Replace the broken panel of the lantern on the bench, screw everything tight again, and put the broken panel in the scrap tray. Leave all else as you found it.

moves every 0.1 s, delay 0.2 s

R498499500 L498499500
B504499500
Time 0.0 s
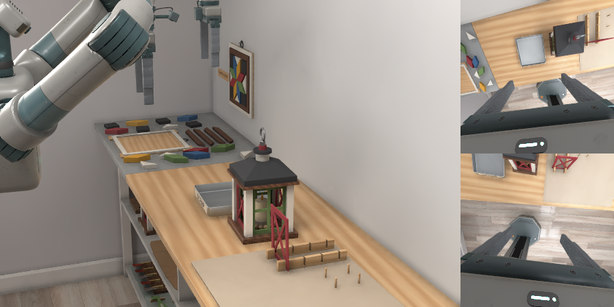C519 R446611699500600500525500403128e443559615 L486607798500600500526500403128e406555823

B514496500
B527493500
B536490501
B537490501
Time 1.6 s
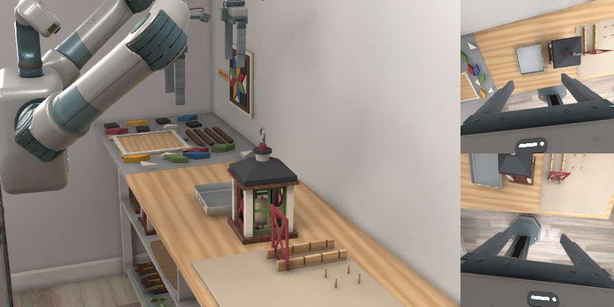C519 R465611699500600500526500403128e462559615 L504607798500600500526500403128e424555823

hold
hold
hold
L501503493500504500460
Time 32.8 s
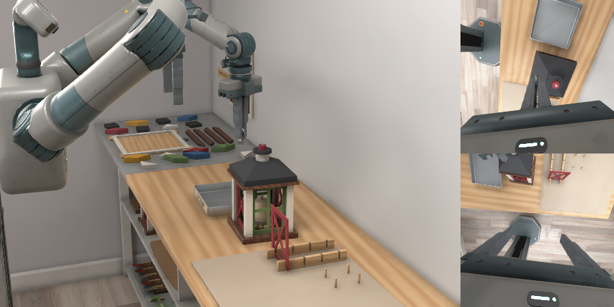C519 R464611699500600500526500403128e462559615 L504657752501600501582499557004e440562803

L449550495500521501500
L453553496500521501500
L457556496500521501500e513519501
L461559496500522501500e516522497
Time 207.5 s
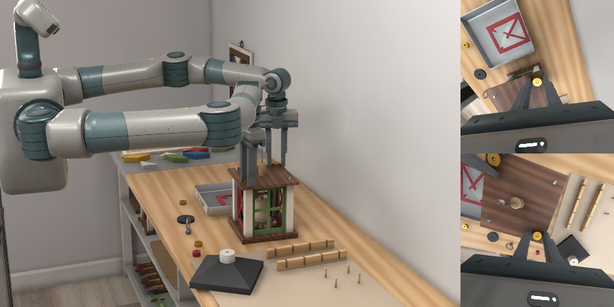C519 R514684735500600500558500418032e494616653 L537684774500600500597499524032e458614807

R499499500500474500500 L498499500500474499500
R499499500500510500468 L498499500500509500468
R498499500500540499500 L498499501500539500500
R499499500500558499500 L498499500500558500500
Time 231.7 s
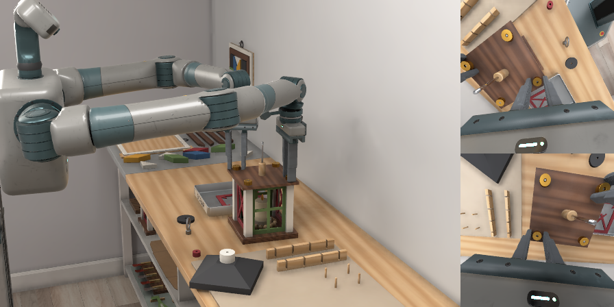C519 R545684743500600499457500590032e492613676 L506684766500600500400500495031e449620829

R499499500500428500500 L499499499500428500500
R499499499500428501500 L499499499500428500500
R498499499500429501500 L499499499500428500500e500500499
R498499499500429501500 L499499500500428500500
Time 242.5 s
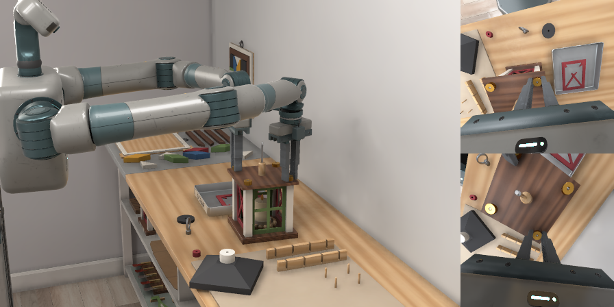C519 R545684743500600500590500543022e492611676 L506684766500600500493500600022e449621829

R498499500500568500500 L499499499500568500500
R498499500500548500500 L499499500500549500500
R498499500500526500500
hold
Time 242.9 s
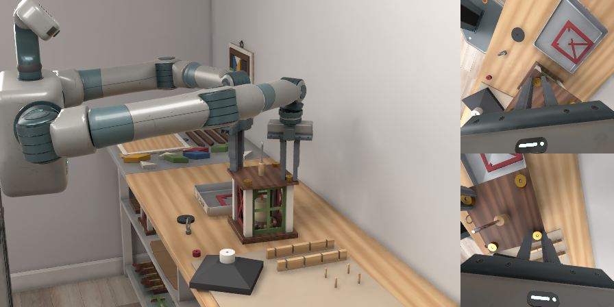C519 R545684743500600500595500469022e492611676 L506684766500600500564500577022e448622829

hold
hold
hold
R498499500500492500510 L499498500500492500510
R498499500500482500509 L499498500500482500509
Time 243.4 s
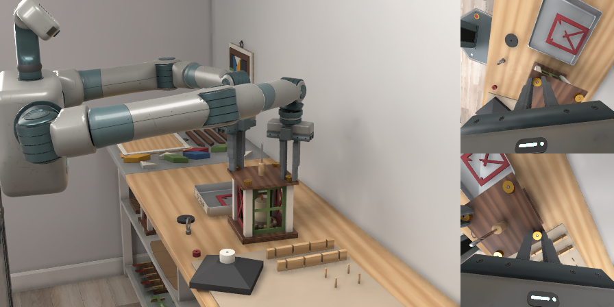C519 R545684743500600500592500461022e492610676 L506684766500600500570500571022e448622829

R498499500500463500500 L499499499500463500500
R499499499500446500500 L499499499500446500500
R499499499500434500500 L499500499500434500500e501499498
R499499499500430500500 L499499500500430500500
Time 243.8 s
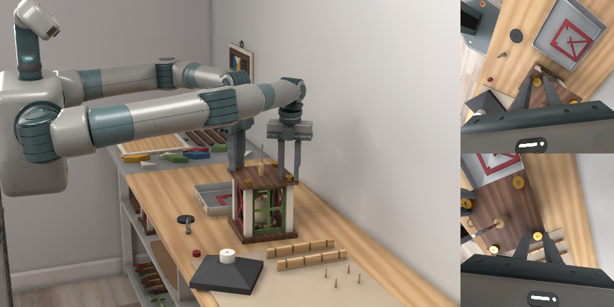C519 R545684744500600500600500495031e492611676 L506684766500600500542500591031e449622829

R499499499500429500500 L499499500500429499500
R499498499500428500500 L499499500500429499500
R499499499500428500500 L499499499500428500500
R498499499500428500500 L499499499500428500500e501500498
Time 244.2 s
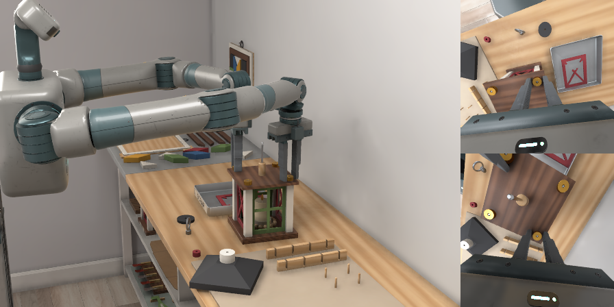C519 R545684743500600500572500569031e492613676 L506684766501600500463500593031e448621829

R498499499500429500500 L499499499500428500500
R499499499500428500500 L498499499500428500500
R499499499500428500500 L498499500500428500500e501500498
R499499500500428500500 L498499500500428500500
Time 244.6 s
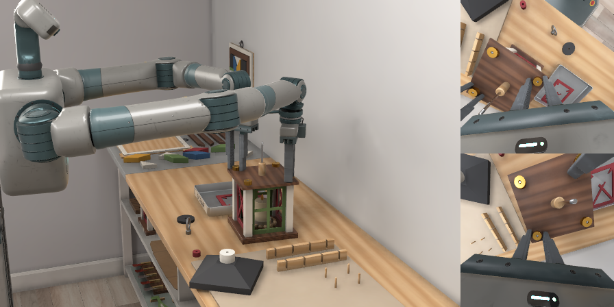C519 R545684743500600499498501600031e492614676 L506684766500600500406500535031e449621829

R498499500500428500500 L499499500500429500500
R498499499500429500500 L499499499500429499500e501499498
R498499499500429501500 L499499499500429499500
R499499499500428501500 L499499499500428500500
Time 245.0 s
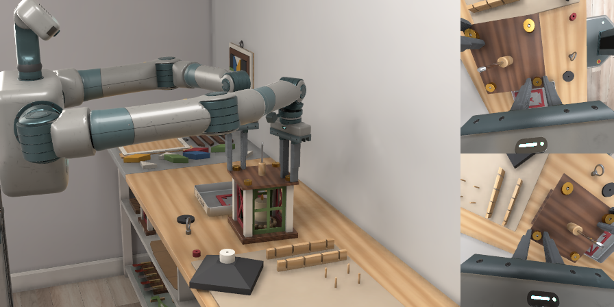C519 R545684743500600499425501566031e492615676 L506684766500600500411500455031e449621829

R499499500500428501500 L499499500499428500500e501498498
R499499500500428500500 L499499500499428500500
R498499500500428500500 L499499500499428499500
R498498499500428500500e500501504 L498498500500428500500
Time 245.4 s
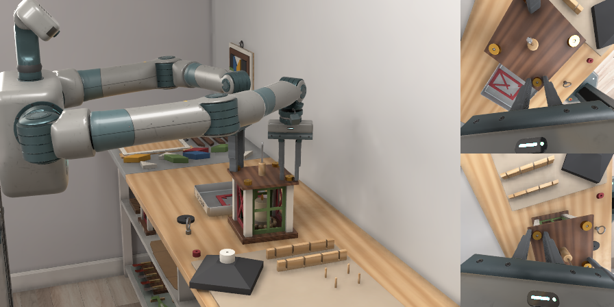C519 R545684743500600499401500489031e492617676 L506684766500600500473500404031e449620829

R498499499500428501500 L499498499500428500500
R499499499500429501500 L499499499500428500500
R499500499500429501500 L499500499499429500500
R499499500500428500500 L499500500499429499500e501501499
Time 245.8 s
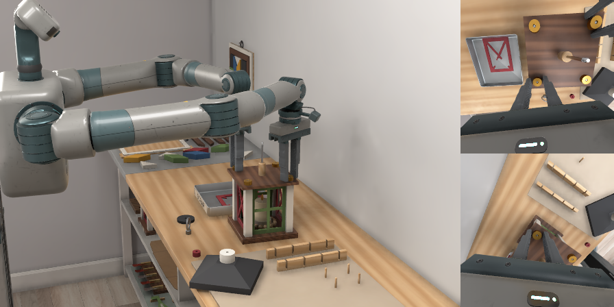C519 R545684743500600499441499419031e493617676 L506684766500600501553500415031e449619829

R498499500500428500500 L498499500500429499500
R498498499500428500500 L498499500500428500500
R498499499500428500500 L498498499500428500500e500498499
R499499499500433500500 L499499499499433500500
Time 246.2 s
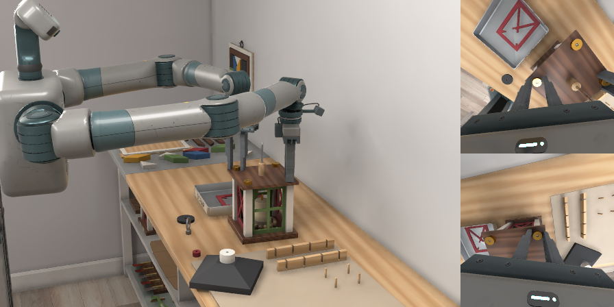C519 R545684743500600499520499402031e493617675 L506684766500600501598500481031e449619829

R499499500500459500500 L499499499500459500500
R499499500500491500469 L500499500500491500469
R498499500500526500500 L499499500500526500500
R498499500500549500500 L499499500500549499500e501502499
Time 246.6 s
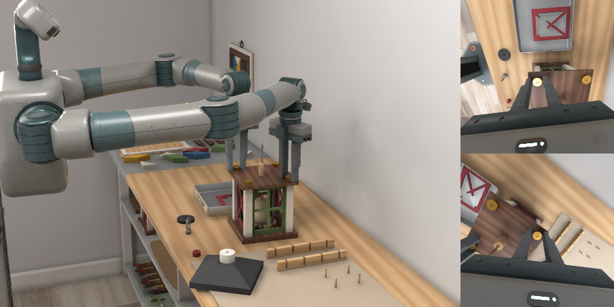C519 R545684743500600500568500427023e493618675 L506684766500600500594500535026e449619829

R498499499500562500500 L499499500500562499500
R498499499500567500500 L499499500500566500500
R498499499500568500500 L499499500500567500500
R498499499500568500500 L499499500500568500500e502502497
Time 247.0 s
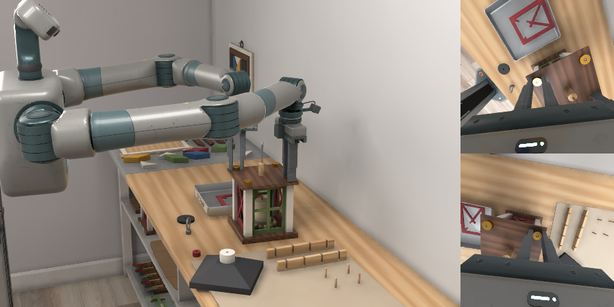C519 R545684743500600500513500401023e493617676 L506684766500600500597500475022e448619829

R498499499500568499500 L499499500500568500500
R498499500500568499500 L499499500500568500500
R498499500500568499500 L499499500501568500500
R498499500500568500500 L499499500501568500500e502502497
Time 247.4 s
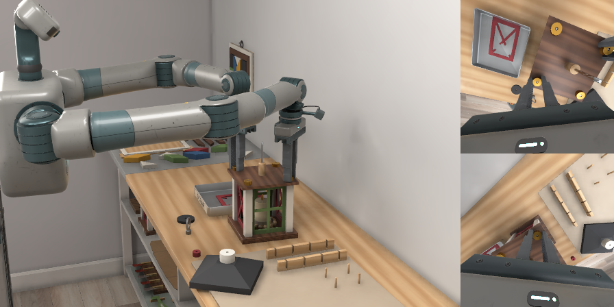C519 R545684743500600500431500427023e493617676 L506684766500600500542500409022e448620829

R498499500500568500500 L499499500501568500500
R498499499500568500500 L499499500501568500500
R498499499500568499500 L499499500501568500500e501501498
R498499499500568499500 L499499499501568500500
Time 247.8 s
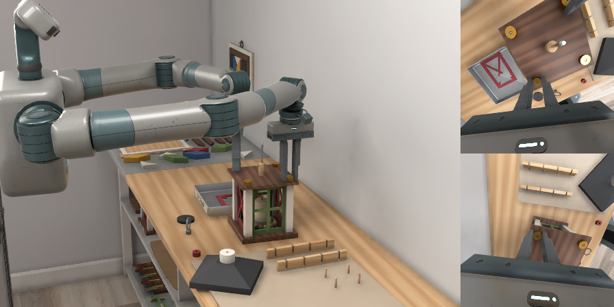C519 R545684743500600500401500487023e493617676 L506684766500600500475500403022e448621829

R498499499500568499500e499496504 L499499499501568500500
R498499499500568499500 L499499499501568499500
R498499499500568499500 L499499499501568499500
R498499500500568499500 L499499499500568499500e502501497
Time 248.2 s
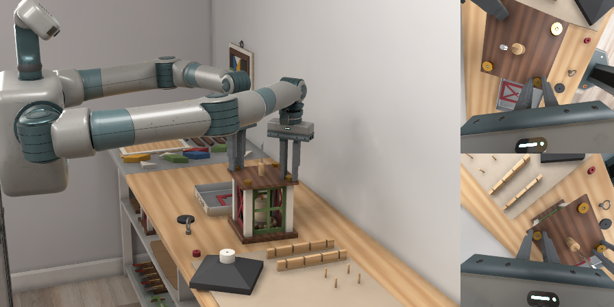C519 R545684743500600500421500561023e492615675 L506684766500600500414500449022e448621829

R498499500499568499500 L499499499500568499500
R498499500499568500500 L499499499500568499500
R498499500499568500500 L499499499500568499500
R498499499500568500500 L499499499500568499500e501502499
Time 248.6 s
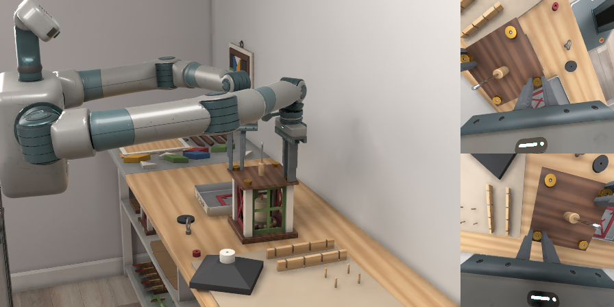C519 R545684743500600500488500599023e492615676 L506684766500600500403500525022e449621829

R498499499500568499500 L499499499500568499500
R498499499499566499500 L499499499500567499500
R498499499499556500500 L499499499500557499500
R498499500500545500500 L499499499500545500500
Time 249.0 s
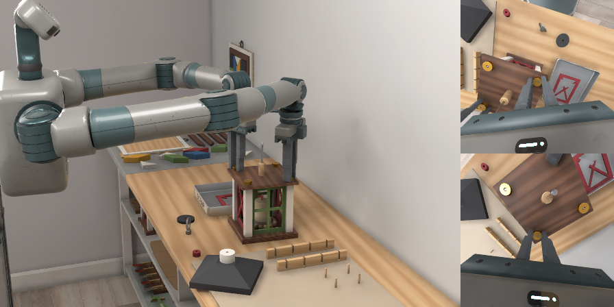C519 R545684743500600500568500573023e492613675 L506684766500600500457500590022e449622829

R498499500500536500500 L499499500500536500500e501499498
R498499500500533500500 L499499500500532500500
R498499500500532500500 L499499500500532500500
R498499500500531500500 L499499500500531500500
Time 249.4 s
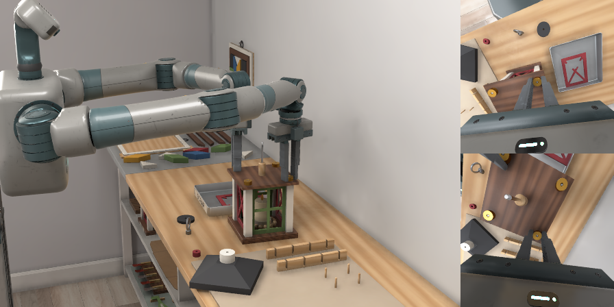C519 R545684743500600500591500542023e492613676 L506684766500600500495500600022e449622829

R498499499500531500500 L499499500500531500500
R498499499500531500500 L499499499500531500500
R498499499500531500500 L499499499500531500500
R498499499500531500500 L499499500500531500500
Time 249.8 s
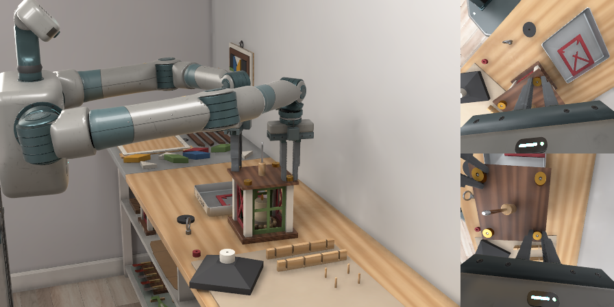C519 R545684743500600500600500507023e492612676 L506684766500600500531500595022e449622829

R498499500500531500500 L499499500501531500500e501499498
R498499500500530500500 L499499500501530500500
R498499499500522500500 L499499500501522500500
R498499499500495500500 L499499500500495500500
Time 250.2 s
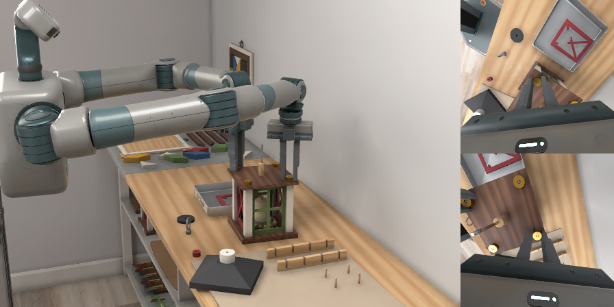C519 R545685743500600500596500472023e492611676 L506684766500600500562500578022e449622829

hold
hold
hold
hold
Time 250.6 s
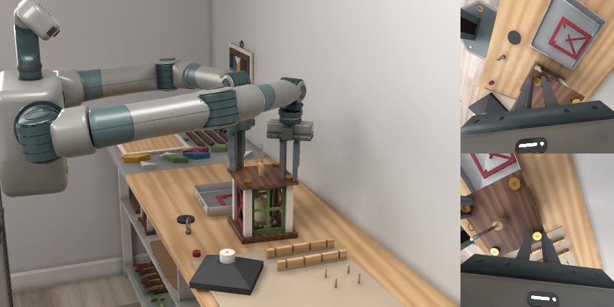C519 R545685743500600500597500475022e492611676 L506684766500600500560500580022e449622829

L499499499500492500510
L499499499500483500509
L498499499500467500500
L498499500500453500500
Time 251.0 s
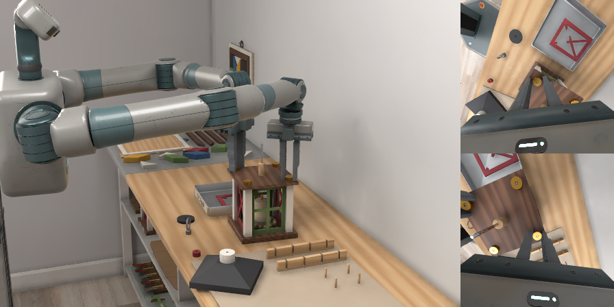C519 R545685743500600500597500476022e492611676 L506684766500600500553500585031e449622829

L498499500500443499500e499500501
L499499500500439499500
L499499499500438500500
L499499499500438500500
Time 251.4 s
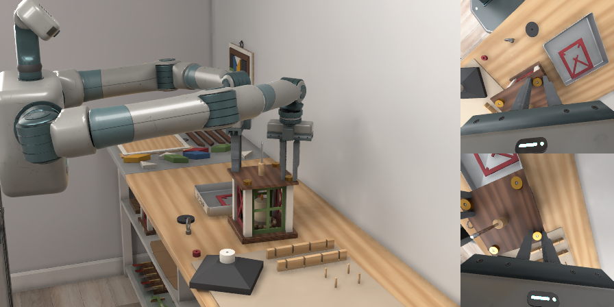C519 R545685743500600500597500476022e492612676 L506685766500600500497500600031e449622829

L499499499500438500500e501499498
L499499500500442500500
L499498500500468500500
L499499500500497500469
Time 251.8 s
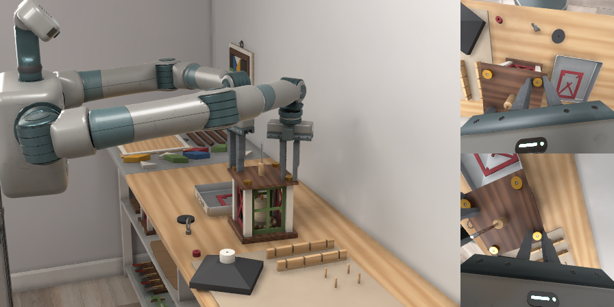C519 R545685743500600500597500476022e492612676 L506684766500600500433500574031e449622829

L499499499500521500500
L499499499500530500500
L499499499500533500500
L499499500500495500500
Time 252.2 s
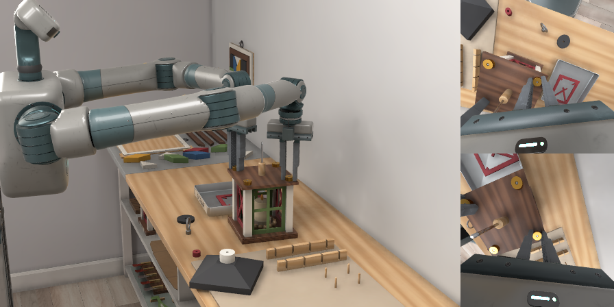C519 R545685743500600500597500476022e492612676 L506684766500600500441500581022e449622829

hold
hold
hold
hold
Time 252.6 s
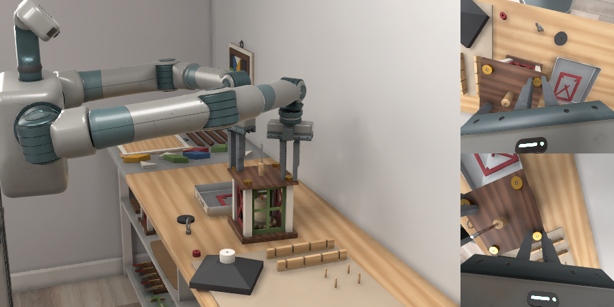C519 R545685743500600500597500476022e492612676 L506684766500600500436500577022e449623829

R499499499500500500517 L499499499500498500517
hold
hold
hold
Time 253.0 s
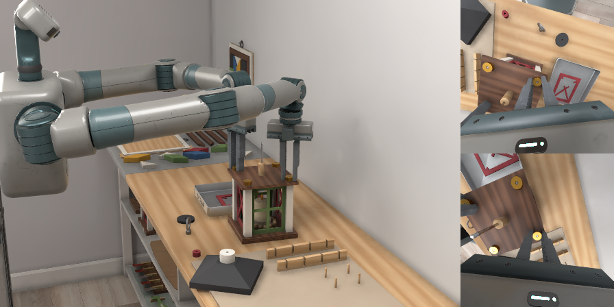C519 R545685743500600500597500476039e492612676 L506684766500600500435500576039e449623829

hold
hold
R497491498 L498491500500499500500
R495484495500498500500 L495484500500498500500
R489482485500493500500 L487479502500495499500e496487506
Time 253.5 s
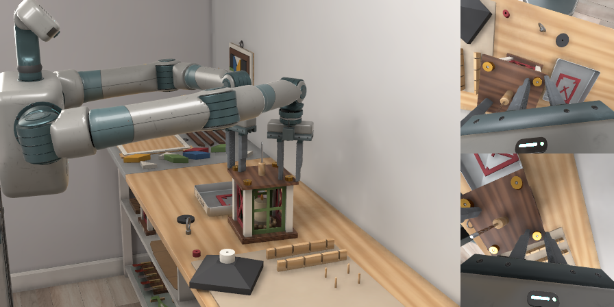C519 R545684743500600500597500476039e492612676 L506684766499600500434500575039e449623829

R481486473500487500500 L477479502500491499500
R473494461500482500500 L466484504500488500500
R468499454500479500521 L459489505500486500537
R465503450500477500500 L453498506500484501500
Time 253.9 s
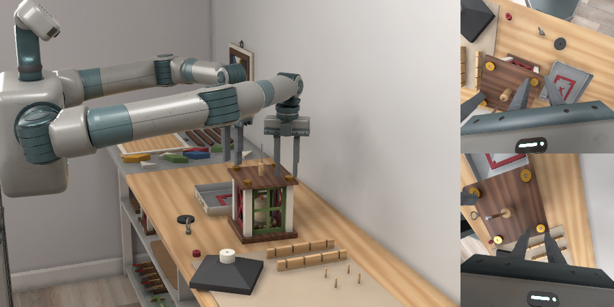C519 R540680736500600499599499488039e493608665 L500678767501600500428500569039e446618833

R464506449500476501500 L450506507500483501500
R464508449500476501500 L450516507500482501500
R464510450500476501500 L452524507500482501500e483513522
R464511450500476501500 L458533506500482501500e485518519
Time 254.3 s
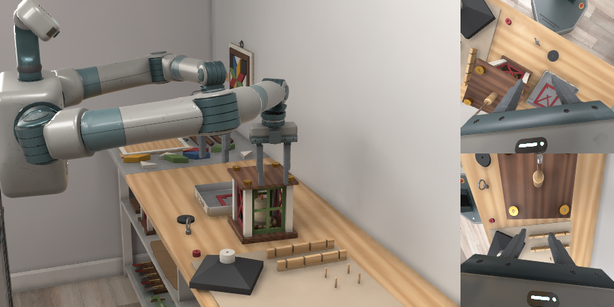C519 R529681720501600500599499515060e491607643 L485679769501600500416500555076e440619841

R464513450500476501500 L463540505500482501500e487522517
R465515450500476501500 L470546504500482500500
R466517450500476501500 L476549503500482500500
R466518451500476501500 L481550503500482500500
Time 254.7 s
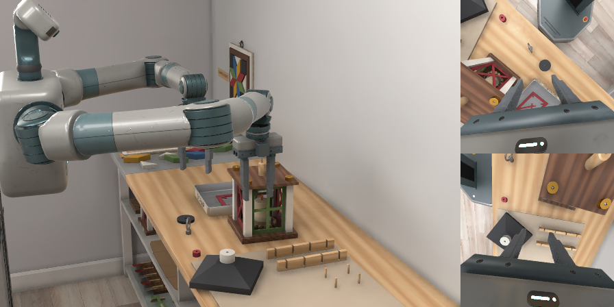C519 R517686703501600500591499542060e487609623 L472691771500600500407500536076e435626847

R466521452499476501500e480511454 L485552502500482500500
R467525454499477501500 L489551502500483500500
R469528457499477501500 L491549502500484500500
R473532464500478501500 L494543501500486500500
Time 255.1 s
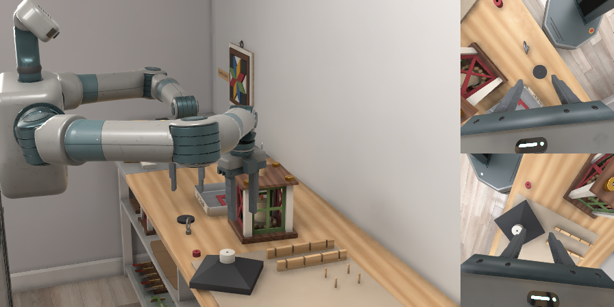C519 R507693687501600500576499565060e480613606 L467709772500600501401500515076e432637849

R479532471500481500500 L496537501500488500500
R486528481500486500500 L498527500500491500500
R492520491500491500500 L499519501500494500500
R496512497 L499511501
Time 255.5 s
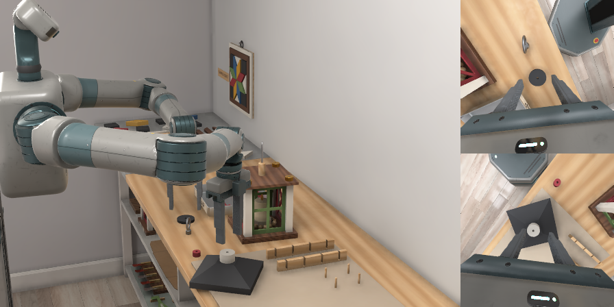C519 R499704676500600500559499581060e474619596 L465722772500600501400500501076e431646849

R498506500 L499506501
hold
hold
hold
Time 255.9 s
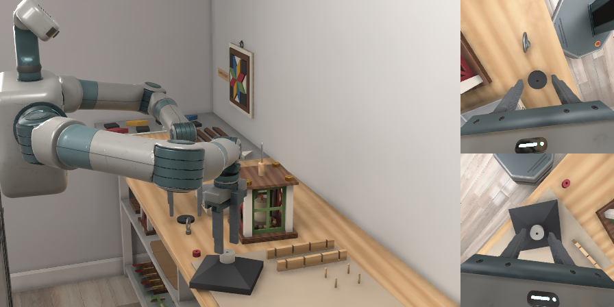C519 R498707675500600500556500583060e473621596 L465725772500600501400500498076e431648849

hold
hold
hold
R500499501 L499500501
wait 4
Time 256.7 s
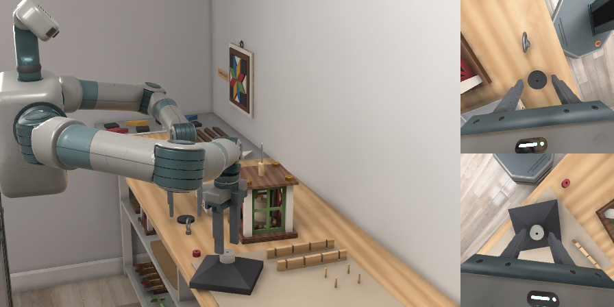C519 R499707675500600500556500583060e474621596 L465725772500600501400500498076e430648849

R499508500
R499516499
R500519499
R500516499e503506505
R500510500
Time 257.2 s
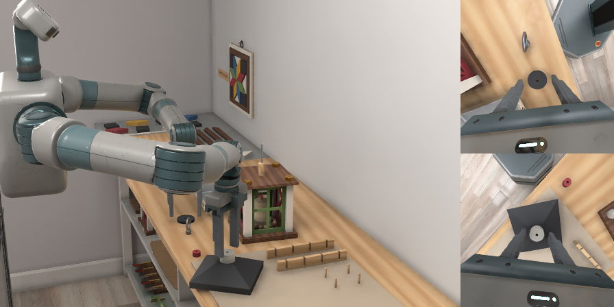C519 R499711675500600500556500583060e474623596 L465725772500600501400500498076e430648849

hold
R499501500
hold
R499500500500500500460
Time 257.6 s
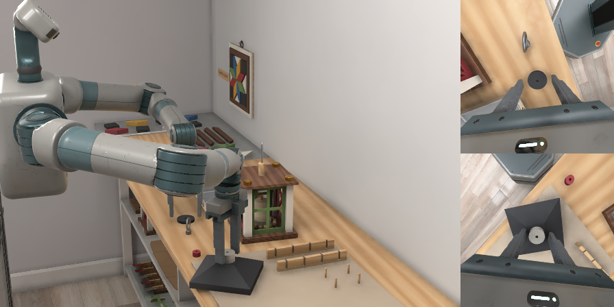C519 R499714675500600500556500583060e474624596 L465725772500600501400500498076e430648849

R499499500500499500460
R499499501500500500460
R499499501500500500490
R499499501500500500490
R499499500500500500490
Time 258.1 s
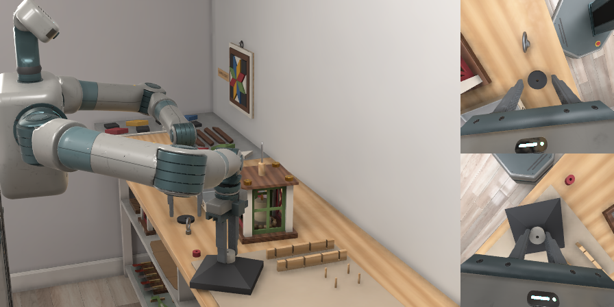C519 R499714675500600500556500583040e474624596 L465725772500600501400500498076e430648849

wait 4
R498488501500499500500
R498475501500498500500
R499457502500496500500
R500444504500495500500
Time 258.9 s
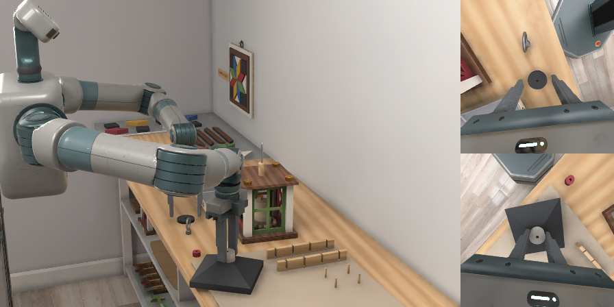C519 R499712675500600500555500583040e474623596 L465725772500600501400500498076e430648849

R501435507500493500500e500468504
R502432510499493500500
R503431514499492500500
R504432518499492500500
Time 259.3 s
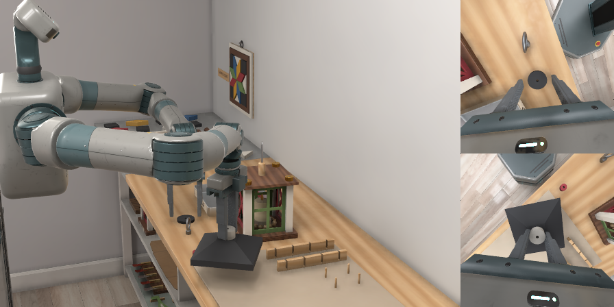C519 R500692677500600501549500587040e473614596 L465725772500600501400500498076e430648849

R506433523500492500500
R507436527500493500500
R509439533500493500500e512467534
R510442537500493500500
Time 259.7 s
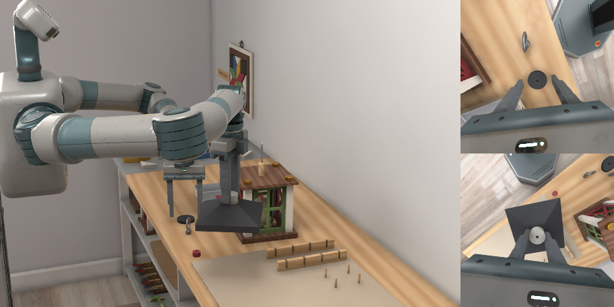C519 R502670683500600500541500591040e475603603 L465725772500600501400500498076e430648849

R512445543500492499500
R513450547500492499500
R515455551500492499500
R516460555500493500500
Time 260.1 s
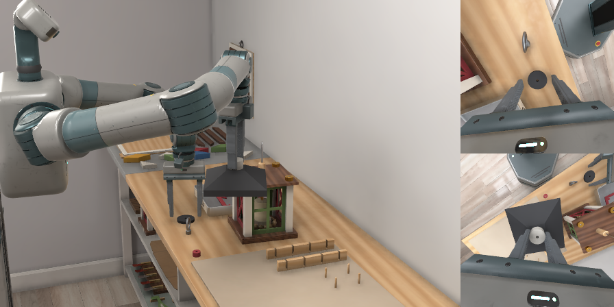C519 R507650699500600500532500595040e480593616 L465725772500600501400500498076e430648849

R517466558500493500500
R518472561500492499500
R519478563501492499500
R519483564501492499500
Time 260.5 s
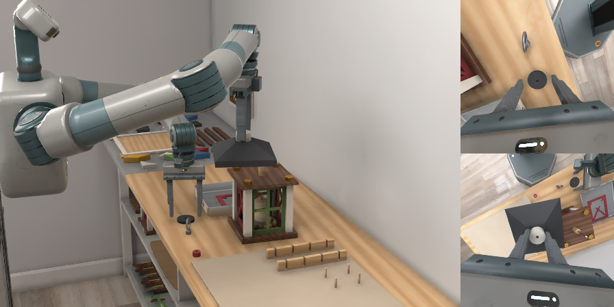C519 R512640716499600499525501597040e484586637 L465725772500600501400500498076e430648849

R519489565501493499500
R519494565500493499500
R519501563500493499500
R518507557500493499500
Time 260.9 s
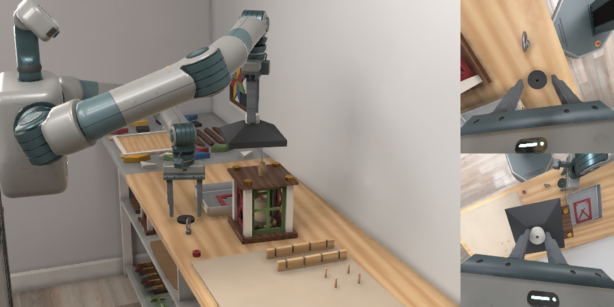C519 R519635737499600500516500599040e486584661 L465725773500600501400500498076e430648849

R514514543
R509521528501496499500
R504530513
R501537503501499499500
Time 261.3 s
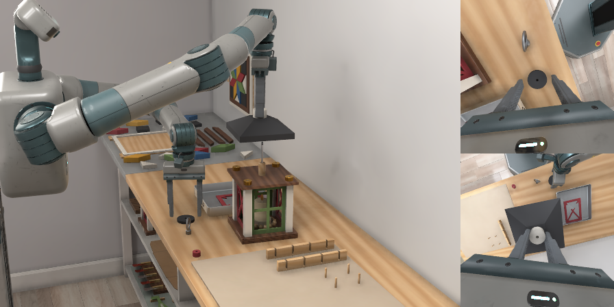C519 R524639754499600499509501600040e485588680 L465726773500600500400500498076e430648849

R500535499
R500527498
R499516499
R498508499
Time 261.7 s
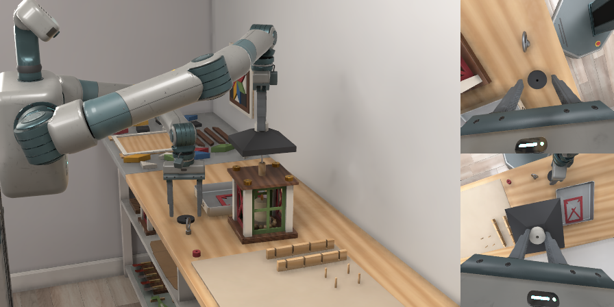C519 R525651755500600500508500600040e487594679 L465725772500600501400500498076e430648849

hold
hold
hold
hold
